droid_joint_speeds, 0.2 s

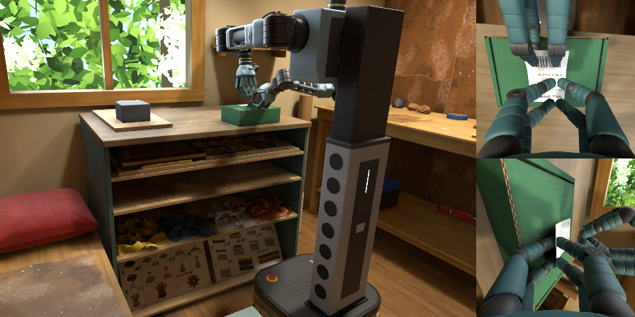R joints 38 18 -79 116 -15 -95 79, 463 -2 946, 83 -2 -55, 55 -1 83, 0, tips 19 -5 130, 19 7 130, -19 6 131, -19 -5 130. L joints 84 7 -88 60 91 -94 -38, 520 15 978, -15 1 -99, 2 100 1, 1, tips 19 10 131, 19 -8 130, -19 -9 130, -19 8 131. Torso joints 747. Base. Camera -827 1019 1180, 78 -56 -29, -57 -82 4

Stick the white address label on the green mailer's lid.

[0.00, 0.02, 0.02, 0.01, 0.02, 0.02, 0.00, 1.00, 0.000, 0.000, 0.000, 0.000, 0.000, 0.000, 0.000, 0.000, 0.000, 0.000, 0.000, 0.000, -0.14, -0.24, -0.12, -0.30, -0.05, 0.18, -0.07, 0.97, 0.000, 0.000, 0.000, 0.000, 0.000, 0.000, 0.000, 0.000, 0.000, 0.000, 0.000, 0.000, 0.000, 0.000, 0.000, 0.00]
